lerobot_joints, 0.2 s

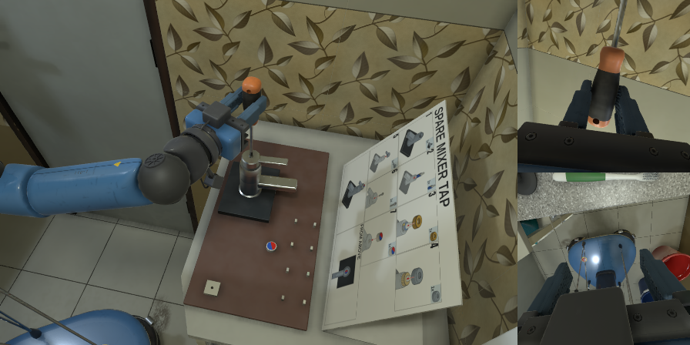R joints -20 9 105 0 -113 20, 453 -82 141, 0 0 -100, 0 -100 0, 94. L joints 5 -4 111 -77 -63 69, 499 444 309, 42 91 -5, -91 42 -1, 33. Torso joints 803. Base. Camera 583 -70 786, -7 60 -80, 99 16 3
{"right_j1.pos": -19.7, "right_j2.pos": 8.6, "right_j3.pos": 104.5, "right_j4.pos": 0.0, "right_j5.pos": -113.2, "right_j6.pos": 19.8, "right_grip.pos": 100, "left_j1.pos": 4.7, "left_j2.pos": -3.8, "left_j3.pos": 110.9, "left_j4.pos": -77.4, "left_j5.pos": -63.1, "left_j6.pos": 69.5, "left_grip.pos": 35, "t1.pos": 803.2, "forward.pos": 0.0, "left.pos": 0.0, "turn_left.pos": 0.0}

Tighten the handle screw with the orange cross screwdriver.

{"right_j1.pos": -19.8, "right_j2.pos": 8.7, "right_j3.pos": 104.4, "right_j4.pos": 0.0, "right_j5.pos": -113.1, "right_j6.pos": 19.8, "right_grip.pos": 100, "left_j1.pos": 8.8, "left_j2.pos": -8.5, "left_j3.pos": 115.4, "left_j4.pos": -70.7, "left_j5.pos": -50.7, "left_j6.pos": 64.8, "left_grip.pos": 32, "t1.pos": 803.0, "forward.pos": 0.0, "left.pos": 0.0, "turn_left.pos": 0.0}
